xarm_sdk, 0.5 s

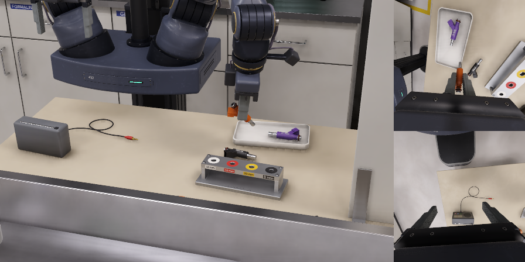R 445 5 228, 0 0 -100, 0 100 0, 110. L 501 440 96, -22 -13 -97, 95 22 -24, 15. Camera 1683 695 689, -85 -26 -47, -28 96 -2
right.set_servo_cartesian([445.5, 5.2, 227.9, -179.9, -0.1, 180.0])
right.set_gripper_position(850)
left.set_servo_cartesian([501.4, 440.0, 95.7, -166.0, 4.4, 103.9])
left.set_gripper_position(115)

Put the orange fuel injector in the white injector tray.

right.set_servo_cartesian([445.7, 5.3, 227.7, -180.0, -0.1, 180.0])
left.set_servo_cartesian([443.4, 453.0, 72.7, -156.0, -13.3, 93.8])
left.set_gripper_position(3)
